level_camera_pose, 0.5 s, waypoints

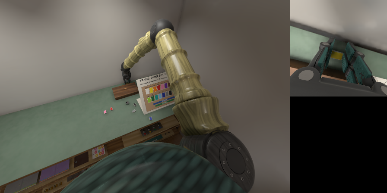R -202 695 861, -13 95 28, 91 0 42, 29. Base. Head -33 48. Camera 726, 0 74 67, 100 0 0
R450674465487595528591500542029 B500500500 E500500

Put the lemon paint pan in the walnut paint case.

R450672465487595528591500541022
